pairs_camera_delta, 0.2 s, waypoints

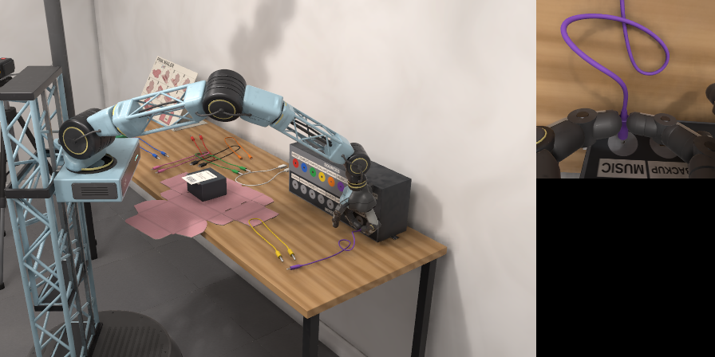R 312 170 2162, 15 83 54, -63 -34 70, 4, tips 0 -16 158, 30 93 177, 0 11 161, -30 93 177. Base. Camera 1112, 0 -91 -42

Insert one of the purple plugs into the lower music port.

position x=+3 y=-2 z=+2 rotation rx=+0.2 ry=+0.1 rz=-0.3 grip=-4 thumb thumb_x=+0 thumb_y=+10 thumb_z=-6 index index_x=+0 index_y=+1 index_z=+0 middle middle_x=+0 middle_y=-16 middle_z=-10 ring ring_x=+0 ring_y=+0 ring_z=+0 | base forward=+0 left=+0 turn_left=+0.0
